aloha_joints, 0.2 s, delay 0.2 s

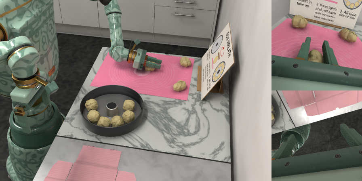R joints 16 114 -4 122 144 -99 58, 342 -418 308, 0 0 -100, 0 -100 0, 110. L joints 69 47 -118 95 -12 -81 -25, 566 298 38, 97 9 -21, 9 -100 0, 30. Torso joints 333. Base. Camera 794 -999 964, -20 74 -64, 97 26 0
[1.203, 0.819, -2.061, 1.666, -0.217, -1.422, -0.431, 0.27, 0.275, 1.998, -0.061, 2.122, 2.513, -1.721, 1.005, 1.00, 0.333, 0.000, 0.000, 0.000]

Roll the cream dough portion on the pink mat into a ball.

[1.124, 0.718, -1.980, 1.781, -0.083, -1.645, -0.505, 0.27, 0.276, 2.000, -0.059, 2.122, 2.516, -1.722, 1.005, 1.00, 0.332, 0.000, 0.000, 0.000]
